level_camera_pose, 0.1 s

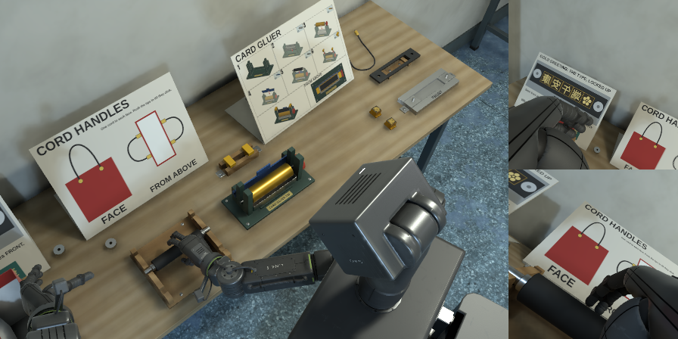R -194 1261 612, -52 78 35, -50 -61 61, 46, tips 12 10 105, 20 68 105, 5 69 106, -8 34 55, -18 33 50. L -330 854 370, 23 57 79, 97 -16 -16, 81, tips 13 10 103, 18 -89 104, 3 -89 105, -11 -90 102, -24 -88 86. Base. Camera 1303, 0 82 57, 100 0 0
R451815403448578535450439561046t500500500i500500500m500500500r500500500l500500500 L418714343523557579597484484081t500500500i500500500m500500500r500500500l500500500 B500500500

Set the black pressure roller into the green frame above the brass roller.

R451815403448578535450439561044t500501500i500499500m500499500 L417714343523557579597484484081
